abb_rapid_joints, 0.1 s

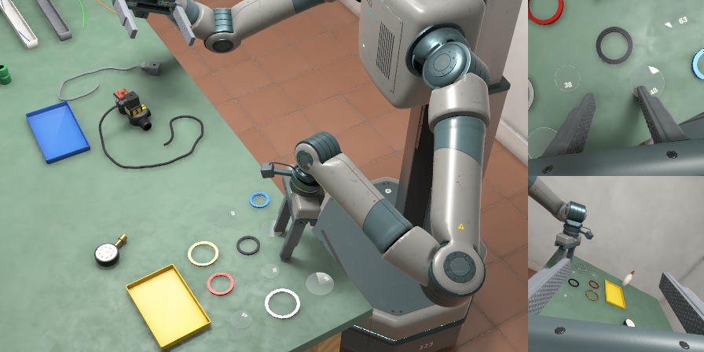R joints 49 22 -5 97 -70 87 -61, 608 -107 1126, -4 100 -7, 91 6 42, 128. L joints 47 61 -46 138 -112 100 55, 475 306 836, 26 -4 -97, -17 -99 0, 61. Torso joints 613. Camera 839 1276 2124, -22 -65 -72, -94 33 -1
T_ROB_R: MoveAbsJ [49.2,21.7,-4.8,97.5,-69.6,87.3,-60.7], vmax, fine, tool0;
T_ROB_R: g_MoveTo 128.0;
T_ROB_L: MoveAbsJ [47.5,60.7,-45.8,137.9,-112.5,99.6,54.8], vmax, fine, tool0;
T_ROB_L: g_MoveTo 61.0;
Set_torso [613.3];

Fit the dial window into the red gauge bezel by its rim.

T_ROB_L: MoveAbsJ [47.2,60.8,-45.9,137.9,-112.8,99.4,54.8], vmax, fine, tool0;
